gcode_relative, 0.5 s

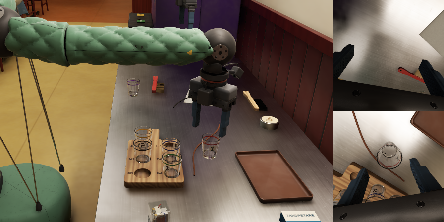R 665 -858 92, -1 0 -100, 60 -80 -1, 70. L 817 -165 207, 0 0 -100, 0 -100 0, 110. Camera 339 -1608 516, 24 87 -43, 97 -26 3

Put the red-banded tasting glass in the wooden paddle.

T1 G91 G1 X9.3 Y2.9 Z-3.9 A-0.3 B-0.2 C0.2 S73.8
T2 G91 G1 X-0.5 Y2.5 Z0.9 A0.0 B0.0 C0.1 S110.0
